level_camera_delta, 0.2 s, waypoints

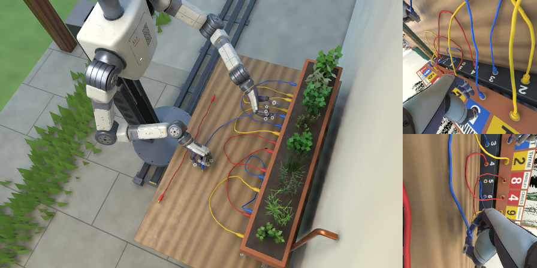R -139 1396 486, -1 68 -73, 100 -1 -2, 3, tips 18 33 106, 18 58 108, 7 44 64, -10 41 57, -22 41 52. L 196 1253 692, 95 16 -28, 32 -55 77, 27, tips 15 -26 124, 24 -68 125, 6 -68 125, -10 -40 66, -21 -39 59. Base. Camera 1422, -9 90 42, 99 10 0

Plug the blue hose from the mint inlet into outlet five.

R533460499500485500497t500503498i501494497m500501499r500500500l500501499 L500500500500500500501t500500500i500500500m500500500r500500500l500500499 B500500500
